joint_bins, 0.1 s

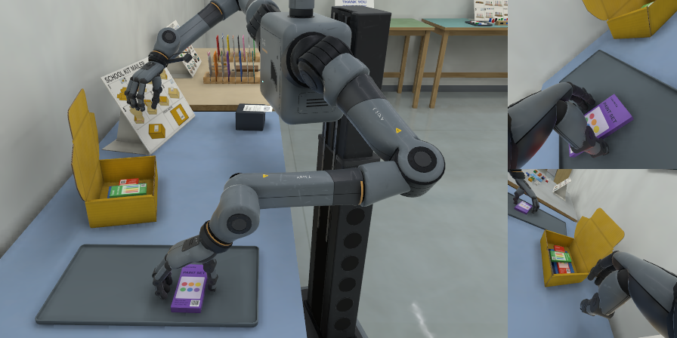R joints 123 110 -147 123 -48 21 129, 466 -228 1055, 12 13 -98, 70 70 17, 40, tips 17 19 124, 26 75 125, 6 75 125, -15 75 121. L joints -34 50 10 125 55 -50 -6, 395 409 870, 1 -4 -100, -97 25 -2, 75, tips 17 -1 124, 28 -92 125, 6 -92 125, -17 -92 121. Torso joints 713. Base. Camera 407 1108 1470, -19 -88 -44, -98 21 0

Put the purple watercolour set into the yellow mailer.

128 128 128 128 128 128 128 105 128 128 128 128 128 128 128 128 128 128 128 128 128 128 127 127 128 129 128 199 128 128 128 128 128 128 128 128 128 128 128 128 128 128 128 128
